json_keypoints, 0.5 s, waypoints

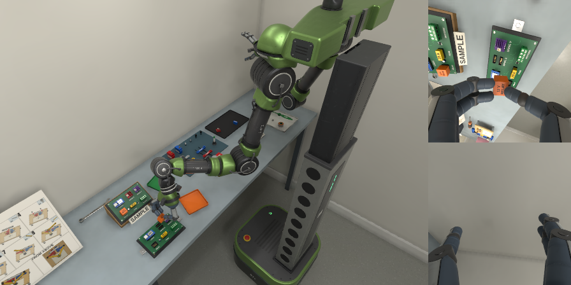R 615 -313 463, 96 -17 -21, 20 -3 98, 126, tips 0 -75 146, 12 74 147, -12 74 147. L 251 646 122, 17 31 -93, -96 -17 -23, 14, tips 0 15 129, 12 -15 131, -12 -15 131. Base. Camera -357 946 1077, 53 -54 -65, -72 -70 -1
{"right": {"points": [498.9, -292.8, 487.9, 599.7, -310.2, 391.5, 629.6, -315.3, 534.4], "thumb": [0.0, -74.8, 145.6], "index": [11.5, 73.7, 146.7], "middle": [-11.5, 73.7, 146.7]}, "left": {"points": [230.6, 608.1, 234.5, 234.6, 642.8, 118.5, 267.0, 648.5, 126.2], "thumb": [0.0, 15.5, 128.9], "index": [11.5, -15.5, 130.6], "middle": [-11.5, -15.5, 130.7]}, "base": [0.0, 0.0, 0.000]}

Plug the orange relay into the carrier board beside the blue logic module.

{"right": {"points": [498.7, -291.8, 488.2, 599.4, -309.3, 391.8, 629.4, -314.4, 534.7], "index": [11.5, 73.6, 146.8], "middle": [-11.5, 73.6, 146.8]}, "left": {"points": [228.2, 723.1, 188.8, 215.5, 722.7, 69.1, 235.5, 723.9, 68.6], "thumb": [0.0, -5.5, 112.9], "index": [11.5, 2.5, 119.6], "middle": [-11.5, 2.5, 119.7]}, "base": [0.0, -0.1, 0.000]}
